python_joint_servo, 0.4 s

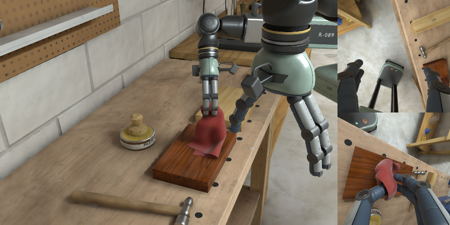R joints 16 96 87 31 -92 -82, 581 -194 139, 19 48 -86, 32 79 52, 0, tips 0 -5 143, 12 7 145, -12 6 145. L joints 6 113 267 0 -113 106, 680 234 316, 0 0 -100, 37 -93 0, 126, tips 0 75 145, 12 -74 147, -12 -74 147. Torso joints 664. Camera 969 612 615, -28 -84 -47, -94 34 -5
right.servo_j([0.282, 1.680, 0.087, 0.540, -1.614, -1.427])
right.gripper.move(0.000)
right.move_thumb(0.000, -0.005, 0.143)
right.move_index(0.012, 0.007, 0.145)
right.move_middle(-0.012, 0.006, 0.145)
left.servo_j([0.103, 1.969, 0.267, 0.002, -1.969, 1.851])
left.gripper.move(0.126)
left.move_thumb(0.000, 0.075, 0.145)
left.move_index(0.012, -0.074, 0.147)
left.move_middle(-0.012, -0.074, 0.147)
torso.move(0.664)

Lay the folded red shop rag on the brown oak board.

right.servo_j([0.277, 1.692, 0.079, 0.383, -1.648, -1.425])
right.move_thumb(0.000, 0.003, 0.139)
right.move_index(0.012, -0.001, 0.142)
right.move_middle(-0.012, -0.001, 0.142)
